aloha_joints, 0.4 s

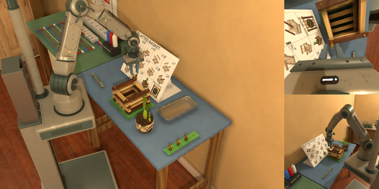R joints -54 30 -45 118 31 44 75, 473 137 182, 1 0 -100, -99 -11 -1, 26. Torso joints 571. Base. Camera 54 -1263 1298, 24 71 -66, 94 -33 -2
[-0.951, 0.531, -0.778, 2.055, 0.534, 0.760, 1.304, 0.24, 0.571, 0.000, 0.000, 0.000]

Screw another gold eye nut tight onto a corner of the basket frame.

[-0.563, 0.479, -0.602, 2.030, 0.400, 0.740, 0.490, 0.24, 0.571, 0.000, 0.000, 0.000]
